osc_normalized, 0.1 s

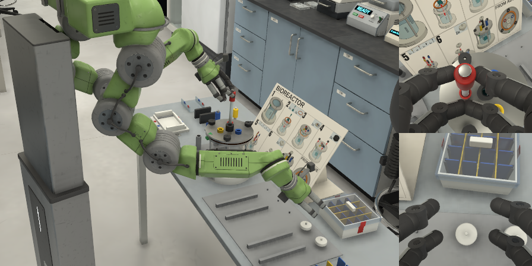R 530 -427 105, 66 -6 -75, -10 -100 0, 50, tips 19 -33 147, 18 33 147, -18 33 146, -18 -33 147. L 543 18 290, 48 -42 -77, -67 -74 -2, 13, tips 19 14 145, 18 -15 145, -18 -5 141, -18 4 141. Base. Camera -481 -1223 1033, 51 71 -49, 82 -57 3

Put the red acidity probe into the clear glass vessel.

[0.000, 0.000, 0.000, 0.000, 0.000, 0.000, 0.21, 0.000, 0.000, 0.000, 0.000, 0.000, 0.000, 0.000, 0.000, 0.000, 0.000, 0.000, 0.000, -0.003, 0.000, -0.094, 0.000, 0.000, 0.000, 1.00, 0.000, 0.000, 0.000, 0.000, 0.000, 0.000, 0.000, 0.000, 0.000, 0.000, 0.000, 0.000, 0.000, 0.000, 0.000]
